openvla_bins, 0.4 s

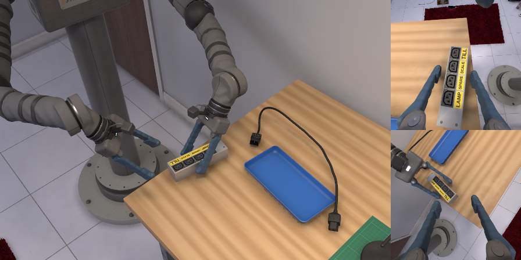R -120 76 1138, 65 45 61, -10 85 -51, 82. L -4 89 1252, -39 85 34, -48 -50 72, 78. Camera 986, -7 -70 -71

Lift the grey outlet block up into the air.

128 128 128 128 128 128 168 128 128 128 128 128 128 77
